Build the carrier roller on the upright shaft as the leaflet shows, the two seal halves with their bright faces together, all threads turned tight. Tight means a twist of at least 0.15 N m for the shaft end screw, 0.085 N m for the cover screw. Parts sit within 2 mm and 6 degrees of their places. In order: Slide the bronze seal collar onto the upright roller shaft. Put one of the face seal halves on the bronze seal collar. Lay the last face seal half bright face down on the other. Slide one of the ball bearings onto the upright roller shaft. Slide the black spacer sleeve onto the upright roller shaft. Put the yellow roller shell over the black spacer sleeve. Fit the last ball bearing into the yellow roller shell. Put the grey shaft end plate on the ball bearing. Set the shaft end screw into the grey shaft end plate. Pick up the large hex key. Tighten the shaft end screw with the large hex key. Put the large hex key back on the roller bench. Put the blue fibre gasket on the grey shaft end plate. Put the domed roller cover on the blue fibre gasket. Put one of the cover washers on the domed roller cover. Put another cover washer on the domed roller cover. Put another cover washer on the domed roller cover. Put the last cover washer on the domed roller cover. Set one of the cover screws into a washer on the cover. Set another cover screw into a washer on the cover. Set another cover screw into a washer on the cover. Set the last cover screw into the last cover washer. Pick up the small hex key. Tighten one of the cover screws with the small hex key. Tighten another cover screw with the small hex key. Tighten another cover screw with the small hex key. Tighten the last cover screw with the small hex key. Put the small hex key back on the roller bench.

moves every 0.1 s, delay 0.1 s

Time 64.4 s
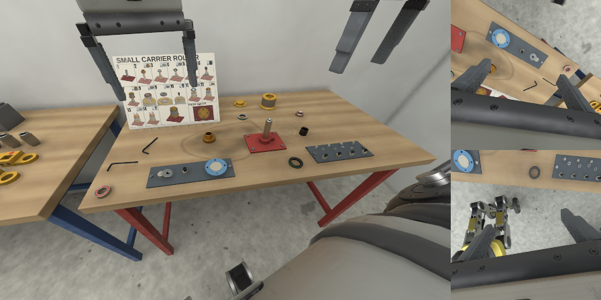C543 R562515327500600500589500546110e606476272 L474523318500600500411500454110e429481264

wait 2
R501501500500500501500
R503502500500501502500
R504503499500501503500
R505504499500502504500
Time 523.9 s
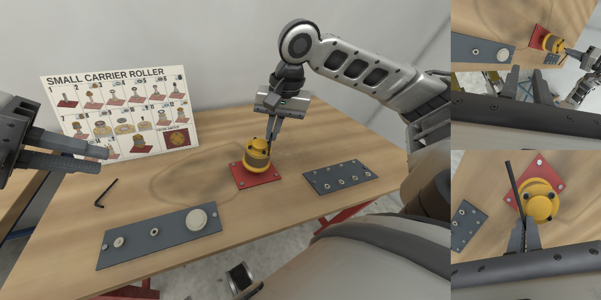C543 R535562334500600500400500508004e602529316 L453542294562571533563429533023e380519217

R504500501500441500500
R504500502500441500500
R504500503500444500500e502497498
R502502502500465500500
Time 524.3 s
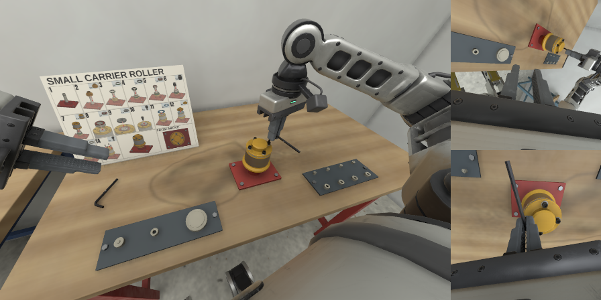C543 R537562334500600500430500429004e603529315 L453542294562571533563429533023e380519217

R500503501500488500500
R500504500500500500500
R500504499500505500500
R499503499500514500500
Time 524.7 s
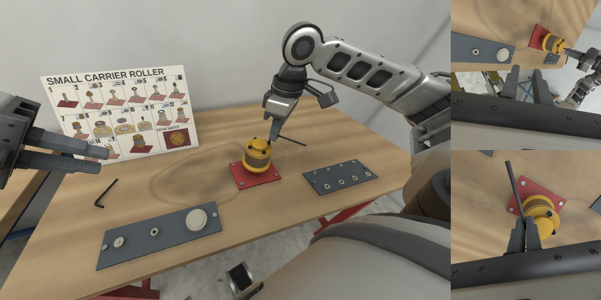C543 R537563335500600500444500417004e603529314 L453542294562571533563429533023e380519217

R499502499500521500500
R499501499500516500500
hold
hold
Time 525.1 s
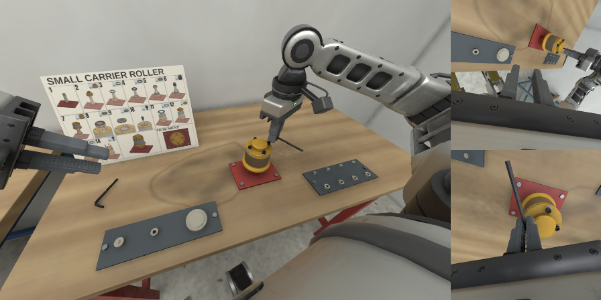C543 R537564334500600500427500431004e603529314 L453542294562571533563429533023e380519217

hold
R498501499500524500500
R497501498500549500500
R496501499500560500500
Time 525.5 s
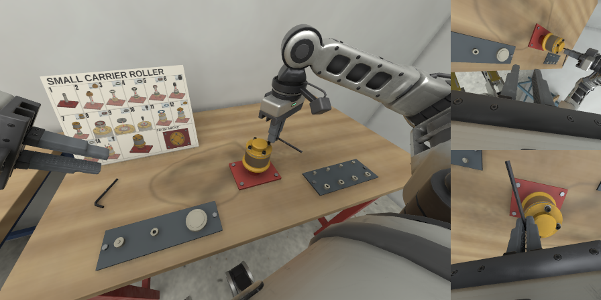C543 R536564334500600500413500450004e603529315 L453542294562571533563429533023e380519217

R496501500500561500500
R496501501500561500500
R496501502500561500500e497498503
R496501502500561500500e497498503
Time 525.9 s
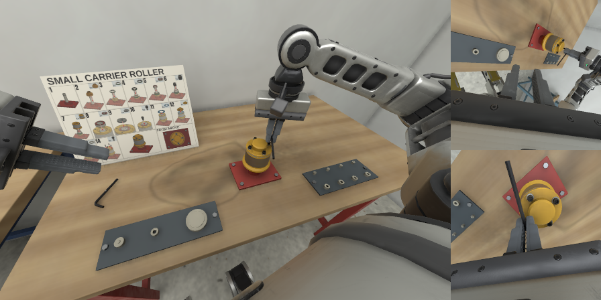C543 R534564334500600500407500537004e601529316 L453542294562571533563429533023e380519217

R497501503500561500500e496498503
R498501504500560500500
R499501504500560500500
R500501504500561500500
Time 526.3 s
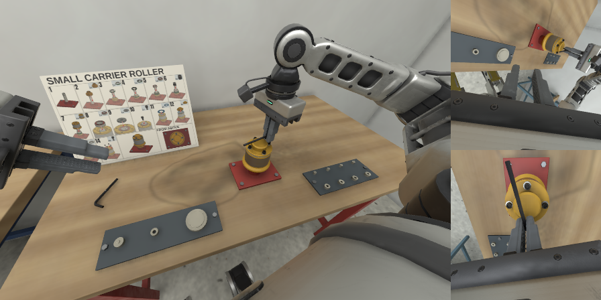C543 R533564335500600500471500596004e600529317 L453542294562571533563429533023e380519217

R501501504500561500500
R502501504500561500500
R502501504500560500500
R503501503500560500500e503497498
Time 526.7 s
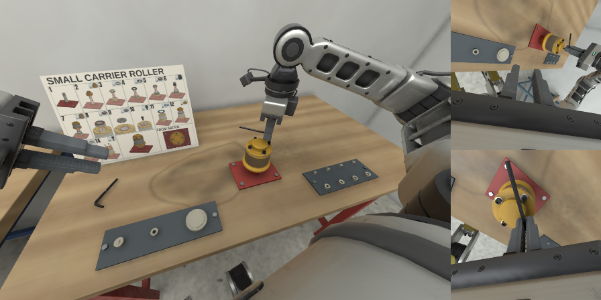C543 R533564337500600500557500582004e600529317 L453542294562571533563429533023e380519217

R504501502500561500500
R504501501500561500500
R505501500500560500500
R504501499500560500500
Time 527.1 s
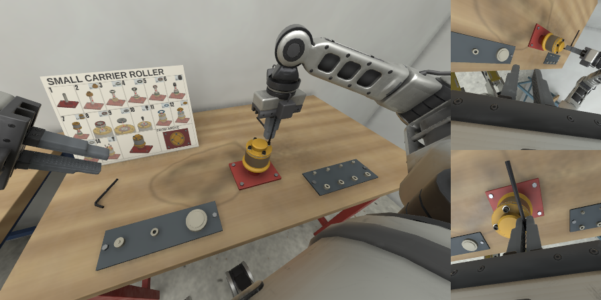C543 R535564338500600501600500507004e601529316 L453542294562571533563429533023e380519217

R504501499499561500500
R504501498499561500500
R503501497500557500500e504495497
R502500497500542500500
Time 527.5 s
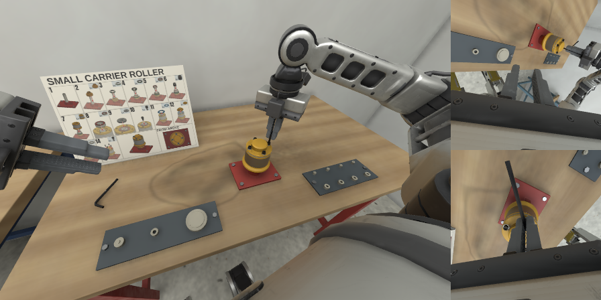C543 R537564337500600500568500427004e603528315 L453542294562571533563429533023e380519217

R501499498500526500500
R500496499
R500493500500498500500
R499495502500475500500 L500500500
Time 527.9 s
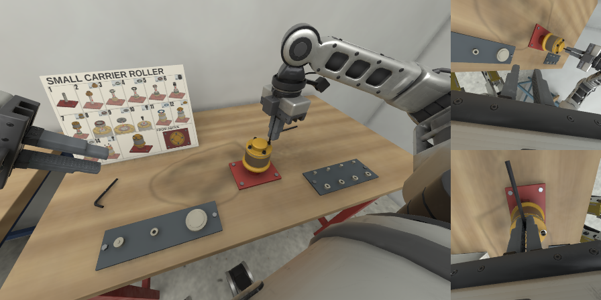C544 R537563337500600500541500409004e603527315 L453542294562571533563429533023e380519217

R498498503500453500500
R497500503500442500500
R496500502500441500500
R496500501500441500500
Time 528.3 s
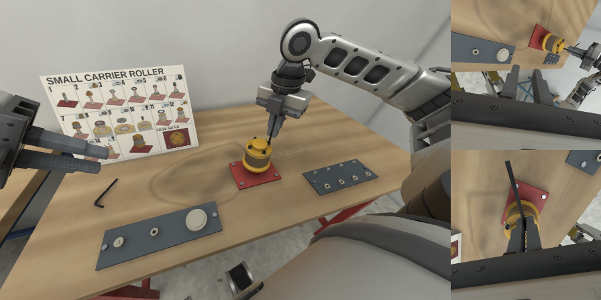C543 R536562338500600500589500455004e601528316 L453542294562571533563429533023e380519217

R495500501500440500500
R496500500500440500500
R496500498500441500500e498498502
R496500497500441500500
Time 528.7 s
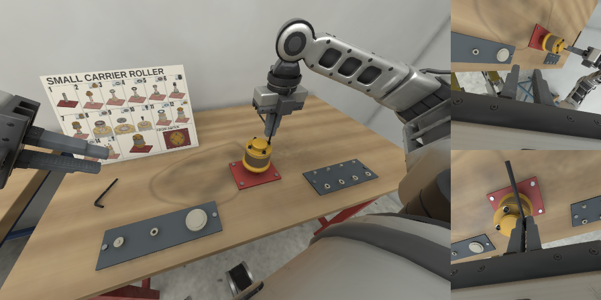C544 R534562338500600500591500540004e600528317 L453542294562571533563429533023e380519217

R497500497500440500500
R498500497500440500500
R499500496500441500500
R500500495500441500500
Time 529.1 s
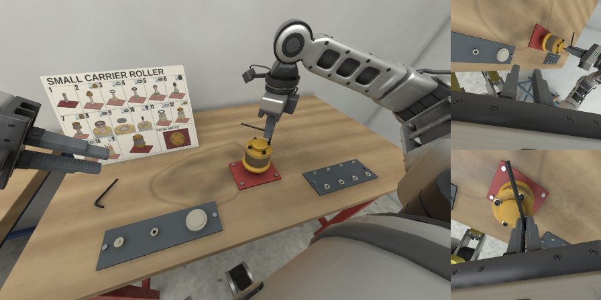C543 R533562336500600500527500596004e599529318 L453542294562571533563429533023e380519217

R500500495500440500500
R501500496500440500500
R502500497500441500500e502498498
R504500497500441500500
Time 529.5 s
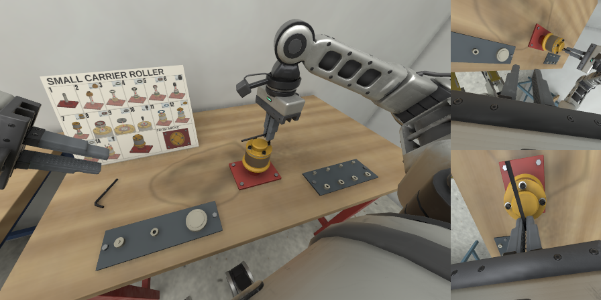C543 R533562334500600500443500582004e600529317 L453542294562571533563429533023e380519217

R504500498500440500500
R504500499499440500500
R504500499499441500500
R504500500500441500500
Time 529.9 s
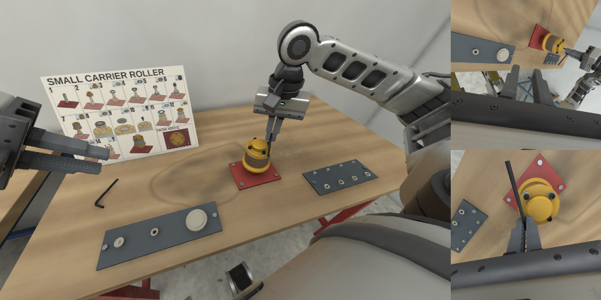C543 R535562334500600500400500508004e601530316 L453543294562571533563429533023e380519217

R504500501500440500500
R504500502500440500500e504497497
R503500503500445501500
R502501502500466501500
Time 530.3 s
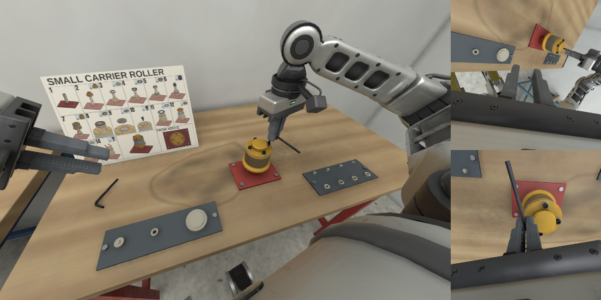C544 R537562334500600500430500429004e603529315 L453543294562571533563429533023e380519217

R501503501500488500500
R500504500500500500500
R499505499500504500500
R499503499500514500500
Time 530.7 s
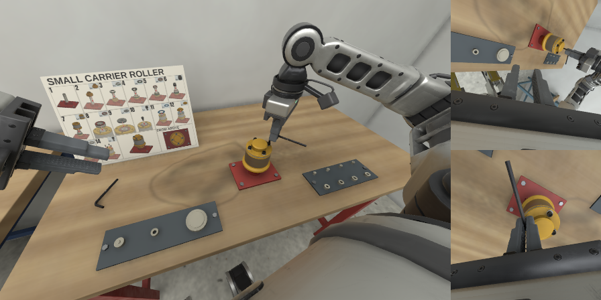C543 R537564335500600500444500417004e603530314 L453543294562571533563429533023e380519217

R499502499500521500500
R499501499500516500500
hold
hold
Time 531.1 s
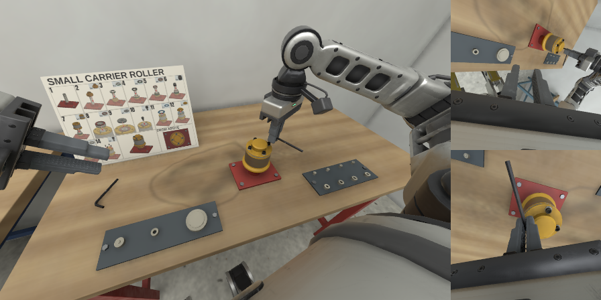C543 R537564334500600500427500431004e603530315 L453543294562571533563429533023e380519217

hold
R498501500500524500500
R497501499500549500500
R496501500500560500500
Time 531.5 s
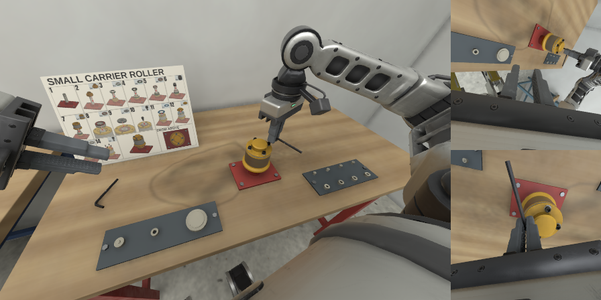C543 R536564334500600500413500450004e602530315 L453543294562571533563429533023e380519217

R495501500500561500500
R495501502500561500500e498498503
R496501502500560500500
R496501503500560500500
